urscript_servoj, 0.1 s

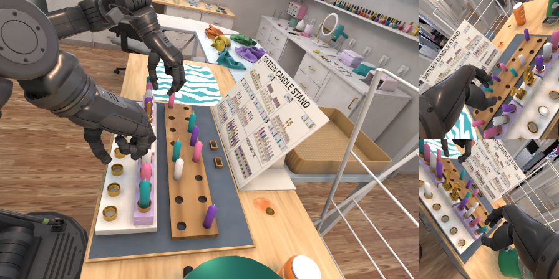R joints 117 58 -70 111 -85 88 -148, 449 -210 216, 0 0 -100, 91 42 0, 29, tips 15 25 124, 24 68 125, 6 69 125, -10 40 66, -22 39 60. L joints 114 33 -75 95 84 -84 40, 529 74 198, -1 -1 -100, -91 42 0, 29, tips 15 -25 125, 23 -69 126, 6 -69 126, -10 -40 66, -21 -39 59. Torso joints 212. Base. Camera 492 -510 508, 26 74 -62, 96 -17 20
servoj([2.0450, 1.0075, -1.2297, 1.9426, -1.4872, 1.5353, -2.5772]) # right
rq_move(178) # right
set_thumb([0.015, 0.025, 0.124]) # right
set_index([0.024, 0.068, 0.125]) # right
set_middle([0.006, 0.069, 0.125]) # right
set_ring([-0.010, 0.040, 0.066]) # right
set_little([-0.022, 0.039, 0.060]) # right
servoj([1.9884, 0.5712, -1.3103, 1.6611, 1.4613, -1.4585, 0.6922]) # left
rq_move(177) # left
set_thumb([0.015, -0.025, 0.125]) # left
set_index([0.023, -0.069, 0.126]) # left
set_middle([0.006, -0.069, 0.126]) # left
set_ring([-0.010, -0.040, 0.066]) # left
set_little([-0.021, -0.039, 0.059]) # left
set_torso([0.212])
set_base([0.000, 0.000, 0.0000])

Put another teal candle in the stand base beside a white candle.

servoj([2.0404, 1.0091, -1.2320, 1.9443, -1.4894, 1.5316, -2.5776]) # right
set_middle([0.006, 0.068, 0.125]) # right
set_ring([-0.010, 0.040, 0.065]) # right
set_little([-0.021, 0.039, 0.060]) # right
servoj([1.9490, 0.5450, -1.3258, 1.4943, 1.4367, -1.4019, 0.5467]) # left
rq_move(178) # left
set_middle([0.006, -0.070, 0.126]) # left
set_little([-0.021, -0.040, 0.059]) # left
set_torso([0.214])
set_base([0.000, 0.000, 0.0001])
